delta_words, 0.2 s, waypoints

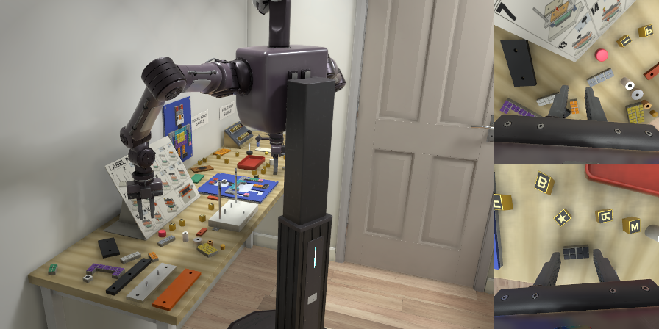R 143 736 2012, 0 100 0, 9 0 100, 51. L -330 655 1323, 0 100 1, 95 -1 31, 25. Base. Camera 766, 0 34 94, 100 -1 0

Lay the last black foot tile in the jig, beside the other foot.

R left 1 down 11 tipaway 0 L right 0 tipaway 0 B500500500
